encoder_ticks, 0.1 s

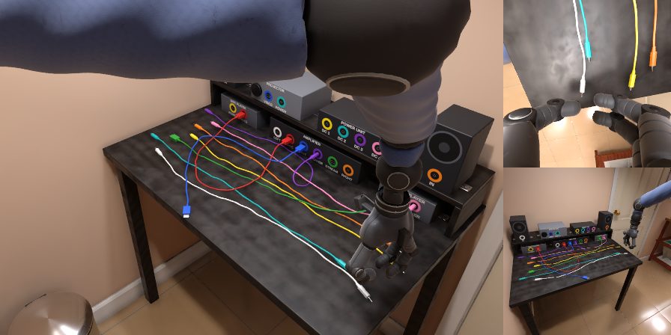R joints 73 114 -113 89 -53 4 135, 125 -985 75, -5 -3 -100, 36 -93 1, 18, tips 0 -21 159, 15 19 160, -15 20 161. Torso joints 827. Base. Camera -411 -650 775, 80 -10 -60, -12 -99 1
2877,3350,759,3063,1447,2099,3580,18,0,-21,159,15,19,160,-15,20,161,827,0,0,2048

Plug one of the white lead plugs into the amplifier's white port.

2886,3347,738,3059,1456,2102,3614,19,0,-22,159,15,19,160,-15,20,161,827,0,0,2048
